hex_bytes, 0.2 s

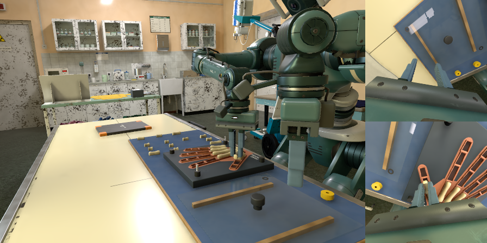R 146 237 663, 0 100 0, -88 -1 47, 11. L 174 166 362, 0 100 0, 41 0 91, 46. Base. Camera 1034, -1 21 98, 100 4 0

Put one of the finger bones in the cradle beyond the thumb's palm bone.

7FF7F98368047F07E4ED2800800800800800800944800800800
